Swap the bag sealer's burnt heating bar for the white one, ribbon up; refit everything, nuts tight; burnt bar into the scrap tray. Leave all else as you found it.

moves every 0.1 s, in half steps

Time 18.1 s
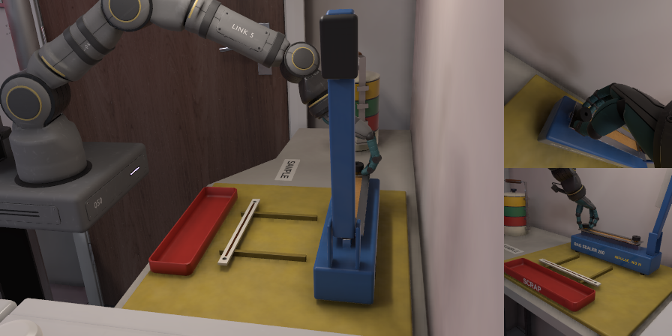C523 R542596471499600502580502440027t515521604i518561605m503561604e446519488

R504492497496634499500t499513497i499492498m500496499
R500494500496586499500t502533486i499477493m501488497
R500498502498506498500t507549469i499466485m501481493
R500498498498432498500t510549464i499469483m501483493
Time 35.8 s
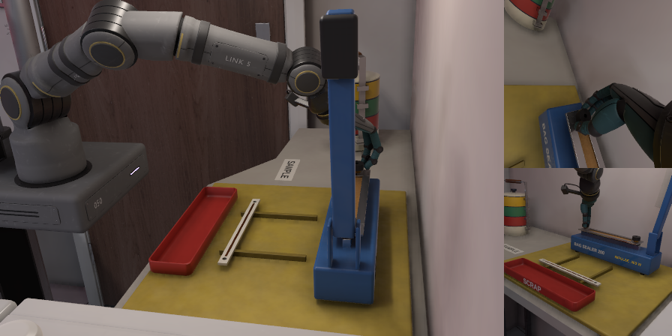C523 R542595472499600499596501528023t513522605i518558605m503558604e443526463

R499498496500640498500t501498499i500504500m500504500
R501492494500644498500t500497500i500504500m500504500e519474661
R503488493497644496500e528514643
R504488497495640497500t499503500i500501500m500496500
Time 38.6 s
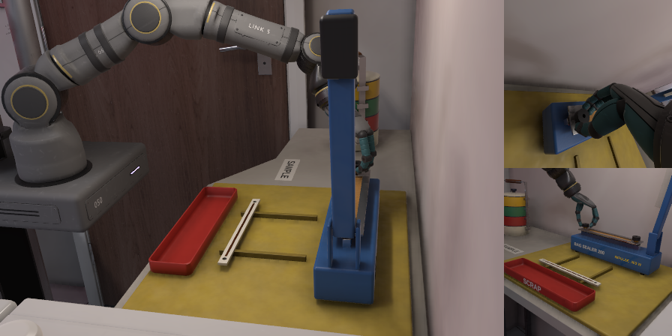C523 R542594471501600501548500412026t511520605i518560605m504558605e451527497

R498502498498386502500i500495500
R496502501500366502500t502515496i500492498m500497499
R498502502500358500500t504537484i499479491m500489495
R499498504500356500500t503530488i499482493m500492496
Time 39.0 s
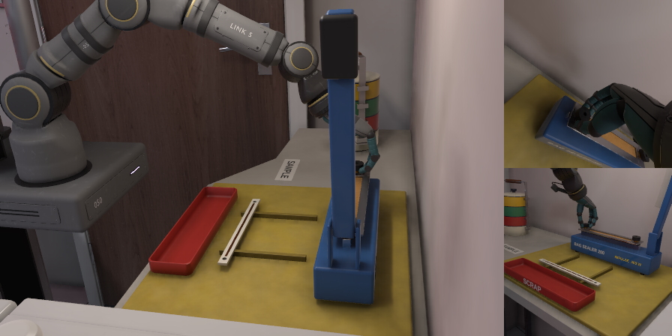C523 R542595471498600500594502465018t513525604i518557605m503554604e445517483

R503494504502356498500t502522492i499483495m500494498
R502492502504360497500t503521492i500481494m501494498
R502490500506368497500t504519493i500485496
R500492500506416497500t503511497i500493498m501497499
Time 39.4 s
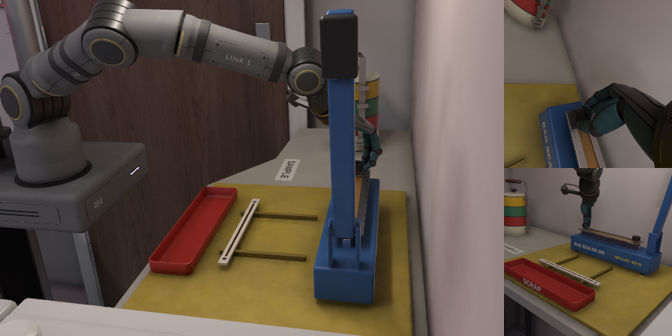C523 R542595471499600498590502544017t510525604i517556605m503554605e444530460

R500494500504494497500t501501500i499501500m499500500
R499496504502568500500t500500499i499502500m499502500
R497498505500614500500t500500499i500502500m499502500
R496500503500634500500t501500499i500503500m500503500
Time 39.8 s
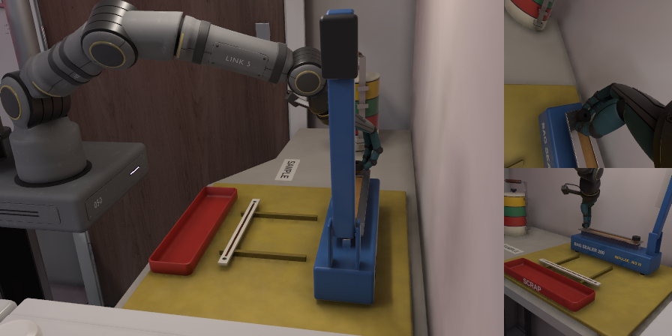C523 R542595472499600499596502529022t510522604i517558605m502555605e443526463

R497498496502642498500t501499500i500503500m500503500
R501494494502644498500t500497500i500504500m500503499e516474659
R503488493499646496500i500502500m500502499
R503488495495642497500t502500500i501499500m501500500
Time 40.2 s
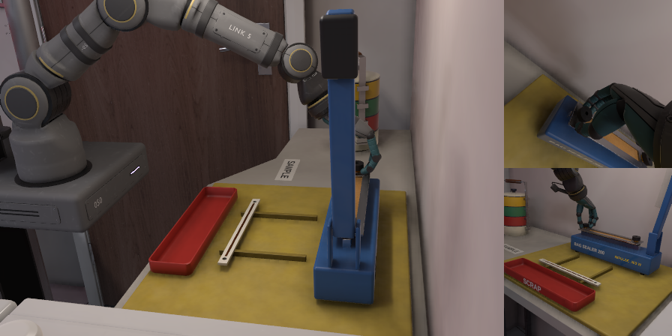C523 R541596472498600502591503459026t511521604i517562605m502559604e446518488

R504490499493634497500t503515497i500489498m501495500
Rt502501501i501498500m501500501
R500496502498506498500t501498501i500496501m501496501
R500498500500432500500t504514496i500493498m501497499
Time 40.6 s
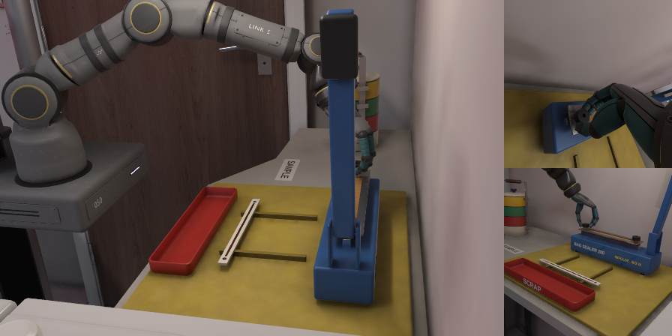C523 R542594471500600501547501412023t510522604i517557605m503557605e451527497

R498500498500386500500t506535484i499478491m501488495
R498502500500368500500t508546470i499470483m500485492
R498502500500360500500t506540477i500473487m500488495
R500500502500358500500t505538479i500472487
